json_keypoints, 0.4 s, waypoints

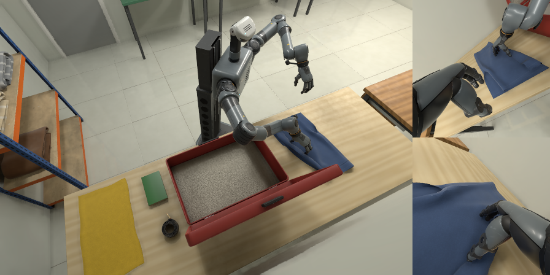R 583 -170 24, 3 11 -99, 99 -17 1, 90, tips 16 -6 124, 28 100 125, 6 100 125, -17 100 121. L 463 119 207, 0 0 -100, -79 62 0, 55, tips 17 -11 124, 27 -82 124, 6 -83 125, -16 -83 121. Base. Camera 358 -988 1172, -25 47 -85, 91 42 -4
{"right": {"points": [578.8, -183.3, 143.1, 528.5, -160.5, 23.3, 636.6, -178.7, 24.6], "thumb": [16.4, -6.3, 123.8], "index": [28.4, 99.8, 125.1], "middle": [5.6, 99.8, 124.8], "ring": [-17.4, 100.0, 120.9]}, "left": {"points": [462.3, 119.0, 326.8, 433.3, 141.9, 206.6, 492.3, 95.6, 206.9], "thumb": [16.8, -11.0, 123.7], "index": [26.8, -82.4, 124.4], "middle": [5.6, -82.5, 124.6], "ring": [-15.8, -82.8, 120.7]}, "base": [0.0, 0.0, 0.000]}

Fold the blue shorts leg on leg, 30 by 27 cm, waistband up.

{"right": {"points": [572.0, -197.6, 143.0, 521.6, -174.9, 23.2, 629.7, -193.1, 24.4], "thumb": [16.2, -6.5, 123.8], "index": [28.0, 99.8, 125.1], "middle": [5.6, 99.6, 124.8], "ring": [-16.9, 99.7, 120.9]}, "left": {"thumb": [16.9, -11.2, 123.7], "index": [26.7, -82.6, 124.4], "middle": [5.6, -81.9, 124.6], "ring": [-15.7, -83.0, 120.7]}}
